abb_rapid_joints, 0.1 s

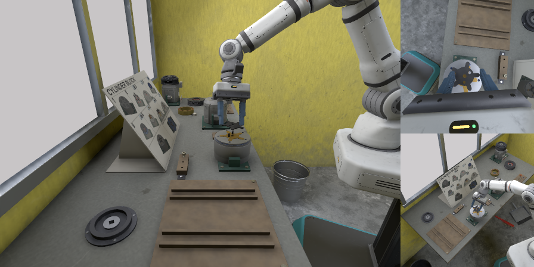R joints -25 28 96 31 59 61, 516 320 136, -19 40 -90, 81 58 10, 57. Torso joints 435. Base. Camera 321 922 369, 42 -81 -40, -89 -45 -1
MoveAbsJ [-24.9,28.0,96.4,31.1,59.4,60.7], vmax, fine, tool0;
g_MoveTo 57.4;
Set_torso [435.0];
Set_base [0.0,0.0,0.0];

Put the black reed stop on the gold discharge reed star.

MoveAbsJ [-22.7,30.2,96.9,34.8,60.1,66.8], vmax, fine, tool0;
g_MoveTo 52.5;
Set_base [0.1,0.0,0.0];
